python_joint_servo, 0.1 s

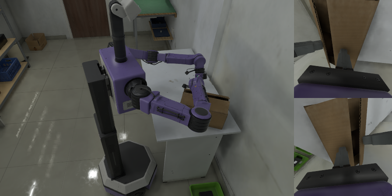R joints 90 57 78 119 47 68 -86, 519 -154 208, 42 21 -88, 60 67 44, 0. L joints 66 4 119 57 50 96 149, 581 -80 207, -8 -50 -86, 70 59 -40, 0. Torso joints 797. Base. Camera -167 -905 1102, 28 68 -68, 92 -38 -1
right.servo_j([1.569, 0.997, 1.365, 2.069, 0.826, 1.178, -1.493])
right.gripper.move(0.000)
left.servo_j([1.156, 0.068, 2.083, 0.998, 0.881, 1.674, 2.602])
left.gripper.move(0.000)
torso.move(0.797)
base.move(0.000, 0.000, 0.000)

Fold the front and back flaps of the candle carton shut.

right.servo_j([1.516, 0.967, 1.356, 2.032, 0.779, 1.103, -1.437])
left.servo_j([1.111, 0.052, 2.088, 0.985, 0.889, 1.637, 2.605])
